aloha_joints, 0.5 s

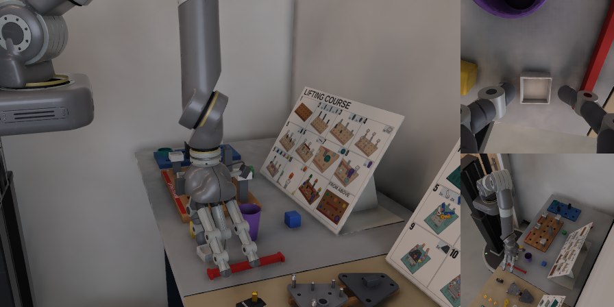R joints 21 45 -15 131 70 11 -27, 362 -226 833, 1 -4 -100, 19 -98 4, 50, tips 0 -38 176, 30 124 157, 0 36 178, -30 125 157. Torso joints 861. Base. Camera 165 -952 1282, 30 90 -32, 95 -32 -1
[0.366, 0.792, -0.264, 2.291, 1.218, 0.191, -0.479, 0.33, 0.000, -0.038, 0.176, 0.030, 0.124, 0.157, 0.000, 0.036, 0.178, -0.030, 0.125, 0.157, 0.861, 0.000, 0.000, 0.000]

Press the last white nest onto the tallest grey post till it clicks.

[0.417, 0.803, -0.212, 2.286, 1.262, 0.150, -0.518, 0.29, 0.000, -0.034, 0.176, 0.030, 0.124, 0.158, 0.000, 0.032, 0.178, -0.030, 0.125, 0.157, 0.861, 0.000, 0.000, 0.000]
